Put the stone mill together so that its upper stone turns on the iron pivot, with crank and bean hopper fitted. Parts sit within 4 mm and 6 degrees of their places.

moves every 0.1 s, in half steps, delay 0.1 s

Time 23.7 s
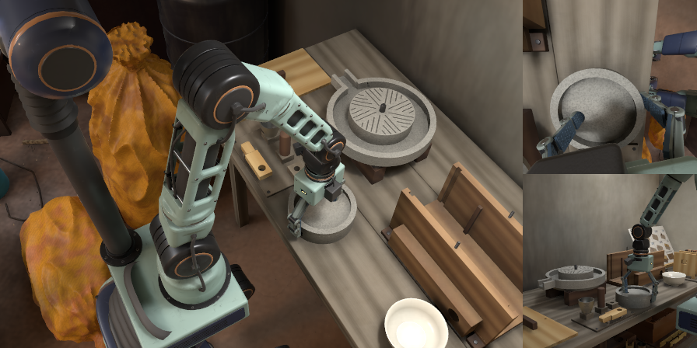C554 R521760415499600501427500432119e479621382

hold
hold
hold
R501502502500500500460
R501502502500500500460
R500502500498498501460
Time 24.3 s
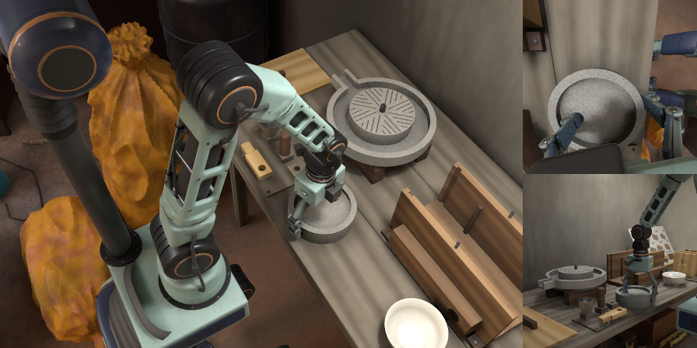C554 R521761415499600501427500432113e479621382

R498502501498498501460
R498502501498498501490
R498502501498498501490
R498502501498498501490
hold
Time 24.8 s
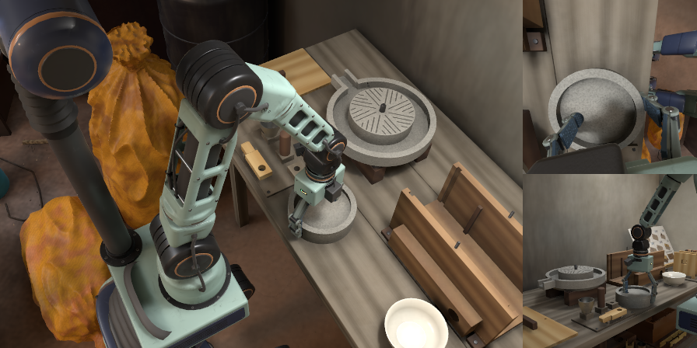C554 R521761415500600501427500432113e479621382

Re495502512
R500502500
Re493500517
R499502498
Re491502518
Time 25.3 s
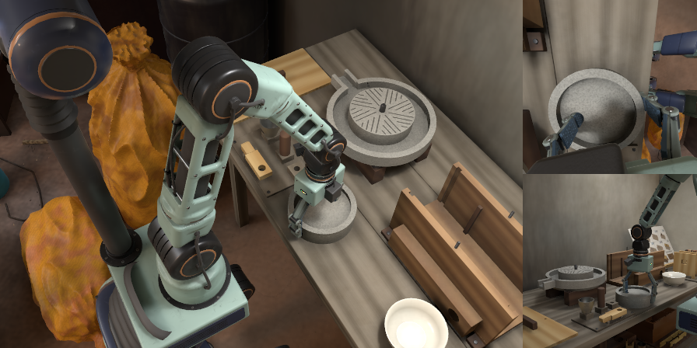C554 R521761415500600501427501432112e477621385

R499488498
R499468498498494501500
R502438499498486501500
R506406504503476497500
R504378505505470496500
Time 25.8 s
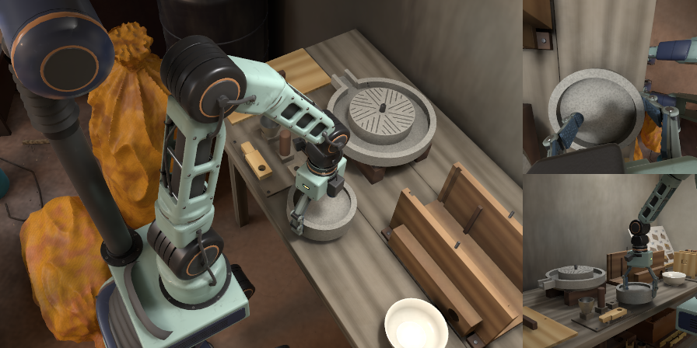C554 R521751414497600499435497424112e470620381

R503370503503466497500
R509384508503466495500
R516398516503466497500
R524412528503464497500
R534428539503464497500
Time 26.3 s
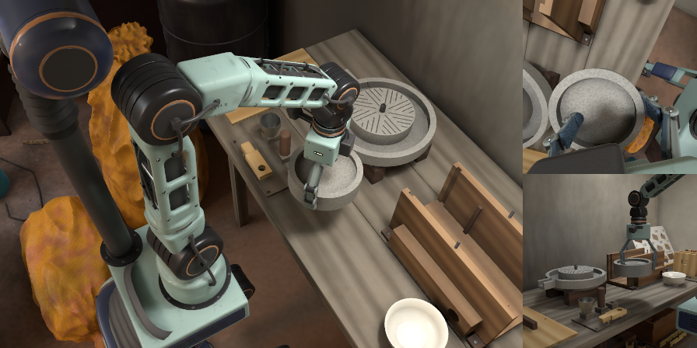C554 R523724417498600499464498407112e460618372

R547446554503464497500
R557464566503466497500
R562476574504466499500
R568484579506466498500
R571486582505466496500
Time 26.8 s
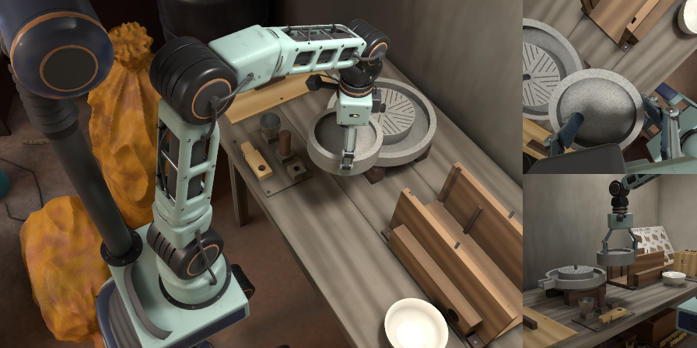C554 R539717435498600498497498400112e474621386

R572486584505466496500
R569486583505466496500
R571486582506466498500
R568486581506466498500
R568486581506466498500
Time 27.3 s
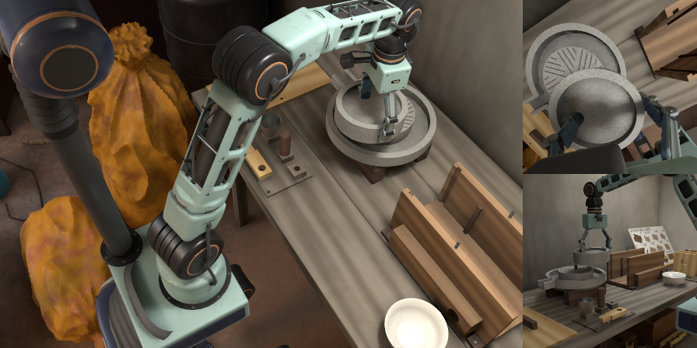C554 R558718457498600498531498405112e493633403

R558492567505470496500
R541498548505478496500
R521496525506486498500
R508488510
R501482502
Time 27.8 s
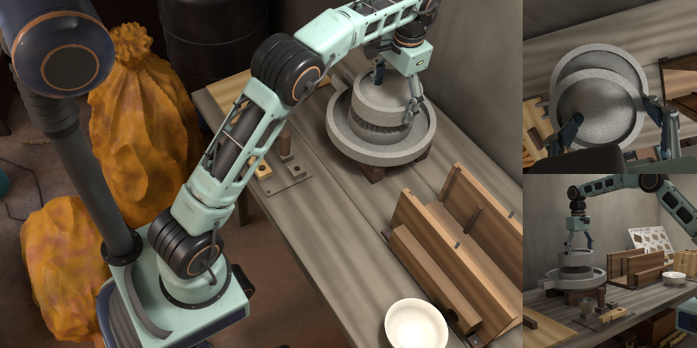C554 R568721468500600498548499412112e503643412

hold
hold
R497484499504500501500
R497486499505500503500
R496494501508502504500
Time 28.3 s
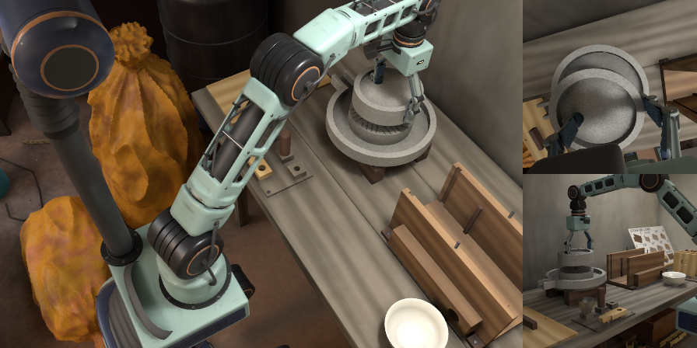C554 R568720469500600500548500412112e502642411

R496504501508502504500
R496506501
R497506499
R497508499
R499508498
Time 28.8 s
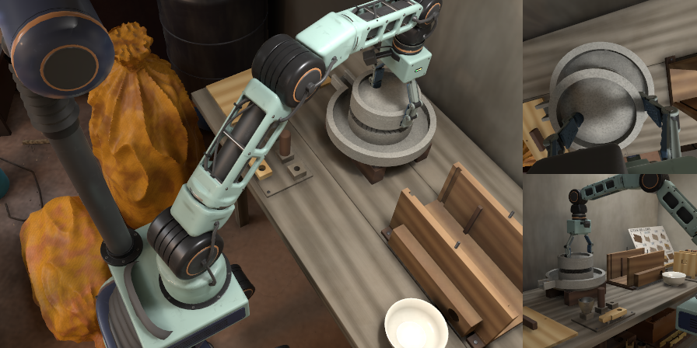C554 R567726469498600502547502412112e503643411

R497508499
R497506499
R497498499
hold
hold
R499504498502500499510
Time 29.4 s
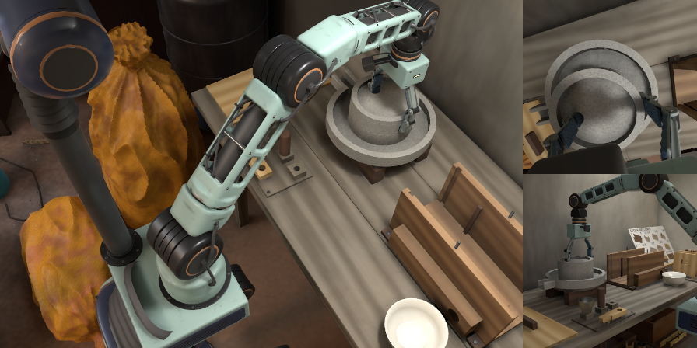C554 R567729469499600502547502412112e503643411

R499504498502500499505
R499504498501500502500
hold
R498500501
R497484499
